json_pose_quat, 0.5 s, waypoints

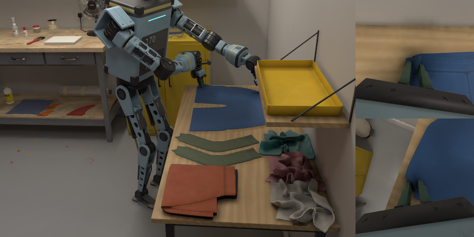R 278 210 817, 13 23 -96, 88 -48 0, 19. L 702 280 818, 49 9 -87, 18 -98 0, 19. Base. Camera 1391 -1769 1717, -49 75 -45, 84 54 -4
{"right": {"position": [0.278, 0.210, 0.817], "rotation": [0.067, -0.854, -0.504, -0.114], "gripper": 0.019}, "left": {"position": [0.702, 0.280, 0.818], "rotation": [0.024, -0.962, -0.090, -0.259], "gripper": 0.019}, "base": [0.000, 0.000, 0.000]}

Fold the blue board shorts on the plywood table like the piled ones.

{"right": {"position": [0.286, 0.205, 0.814], "rotation": [0.066, -0.856, -0.500, -0.112], "gripper": 0.007}, "left": {"position": [0.702, 0.273, 0.813], "rotation": [0.022, -0.962, -0.093, -0.257], "gripper": 0.007}}
